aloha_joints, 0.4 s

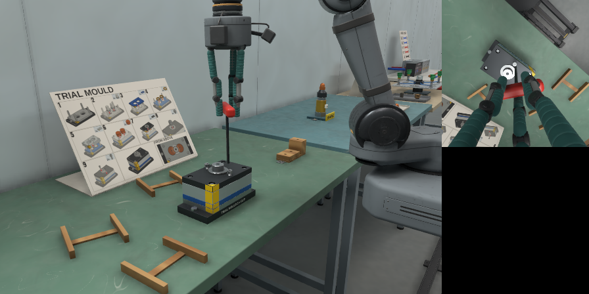R joints -55 26 13 74 -39 116 -90, 432 285 248, -2 -1 -100, -99 16 2, 30. Torso joints 696. Base. Camera -65 922 411, 60 -74 -30, -77 -63 -1
[-0.958, 0.450, 0.223, 1.292, -0.673, 2.023, -1.576, 0.23, 0.696, 0.000, 0.000, 0.000]

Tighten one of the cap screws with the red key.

[-0.877, 0.326, 0.203, 1.319, -0.678, 2.005, -2.094, 0.16, 0.696, 0.000, 0.000, 0.000]
